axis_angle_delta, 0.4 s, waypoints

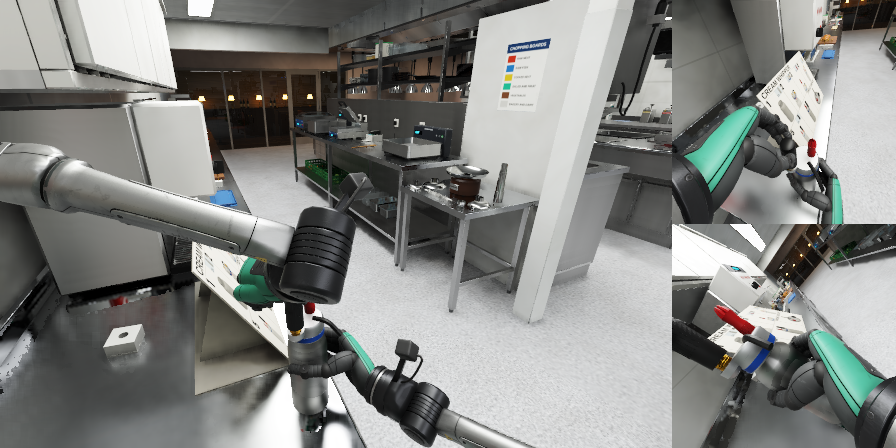R 493 218 115, -27 96 -3, 96 27 0, 51, tips 15 10 124, 21 76 125, 3 75 125, -12 78 121, -27 89 109. L 457 205 264, 52 0 -85, -21 -97 -12, 20, tips 15 -29 124, 24 -65 125, 6 -64 125, -10 -43 56, -22 -42 51. Base. Camera 108 26 533, 88 28 -39, 29 -96 -1

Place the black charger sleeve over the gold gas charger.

right position: 0.0 0.1 0.0; rotation: -0.82 0.56 0.15 0.1; gripper: 3.6; thumb: 0.1 1.5 -0.1; index: 0.0 -0.6 -0.1; middle: 0.0 -0.7 -0.2; ring: -0.1 -0.2 0.0; little: 0.0 0.1 0.0
left position: 0.0 0.0 -0.1; rotation: -0.04 -0.02 -1.00 20.6; gripper: 0.5; thumb: 0.0 -1.1 -0.3; index: -0.1 0.5 -0.1; middle: 0.0 0.5 -0.1; ring: 0.0 0.1 0.0; little: 0.0 0.0 0.0
base: 0.0 0.0 0.0
